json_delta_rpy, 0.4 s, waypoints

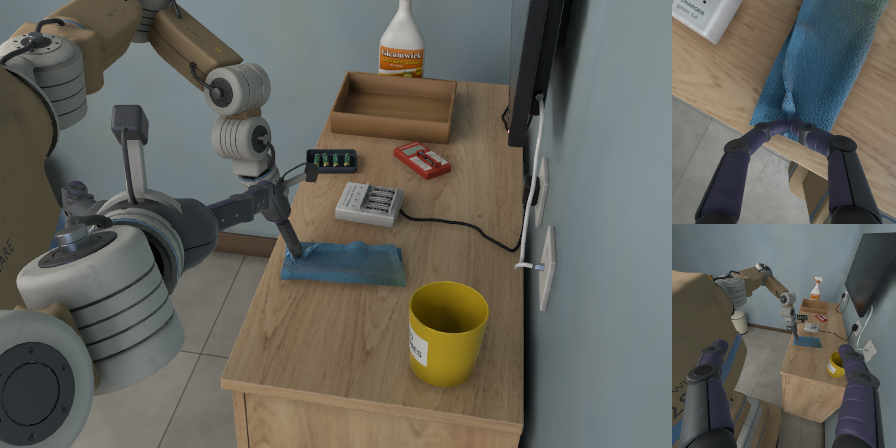R 290 10 1283, -23 91 -33, 97 24 -2, 126, tips 0 -74 146, 0 74 147. L 258 530 827, 27 17 -95, 53 -85 0, 0, tips 0 12 144, 0 -5 144. Camera 512 -476 1633, -14 79 -59, 98 19 1

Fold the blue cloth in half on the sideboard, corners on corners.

{"right": {"position": {"x": 0.1, "y": -0.2, "z": -0.1}, "rotation": {"roll": 0.1, "pitch": -0.1, "yaw": 0.0}}, "left": {"position": {"x": 0.2, "y": -0.1, "z": 0.0}, "grip": 0.17, "thumb": {"thumb_x": 0.0, "thumb_y": 15.2, "thumb_z": 2.0}, "index": {"index_x": 0.0, "index_y": -21.0, "index_z": 2.0}}}
